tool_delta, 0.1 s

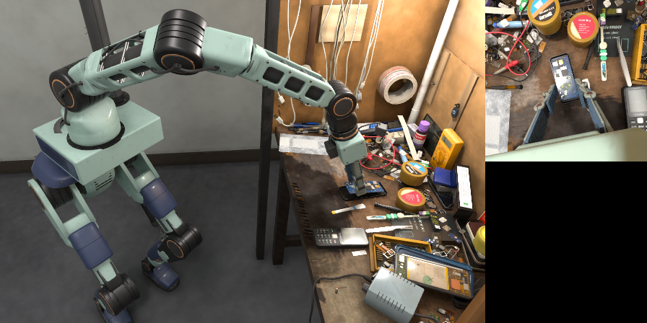R 304 682 728, 35 94 6, 17 0 -98, 43. Camera 727, 0 64 77, 100 0 0

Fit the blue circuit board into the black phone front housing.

R498500504500500500489
